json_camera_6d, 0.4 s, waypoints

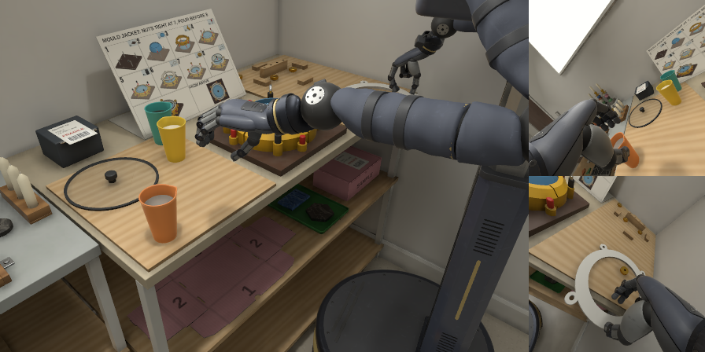R 436 -272 1325, 11 87 48, -70 -28 66, 41, tips 15 19 124, 24 75 126, 6 75 126, -10 40 66, -22 39 60. L -76 -57 789, -46 61 64, 81 59 2, 44, tips 15 -18 124, 21 -76 125, 4 -77 125, -12 -77 121, -27 -78 109. Base. Camera 1396, -1 -83 -56
{"right": {"position": [0.436, -0.272, 1.325], "rotation": [-0.710, 0.403, -0.578, -0.697, -0.278, 0.661], "gripper": 0.041, "thumb": [0.015, 0.019, 0.124], "index": [0.024, 0.075, 0.126], "middle": [0.006, 0.075, 0.126], "ring": [-0.010, 0.040, 0.066], "little": [-0.022, 0.039, 0.060]}, "left": {"position": [-0.076, -0.057, 0.789], "rotation": [0.368, -0.525, 0.767, 0.807, 0.590, 0.017], "gripper": 0.044, "thumb": [0.015, -0.018, 0.124], "index": [0.021, -0.076, 0.125], "middle": [0.004, -0.077, 0.125], "ring": [-0.012, -0.077, 0.121], "little": [-0.027, -0.078, 0.109]}, "base": [0.000, 0.000, 0.000]}

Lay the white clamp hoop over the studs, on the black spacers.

{"right": {"position": [0.450, -0.257, 1.331], "rotation": [-0.678, 0.416, -0.606, -0.733, -0.319, 0.601], "gripper": 0.042, "thumb": [0.015, 0.018, 0.124], "index": [0.024, 0.075, 0.126], "middle": [0.006, 0.074, 0.125], "ring": [-0.010, 0.040, 0.066], "little": [-0.021, 0.039, 0.060]}, "left": {"position": [-0.076, -0.057, 0.789], "rotation": [0.368, -0.526, 0.767, 0.807, 0.590, 0.017], "gripper": 0.044, "thumb": [0.015, -0.018, 0.124], "index": [0.021, -0.076, 0.125], "middle": [0.004, -0.077, 0.125], "ring": [-0.012, -0.077, 0.121], "little": [-0.027, -0.079, 0.109]}, "base": [0.000, 0.000, 0.000]}
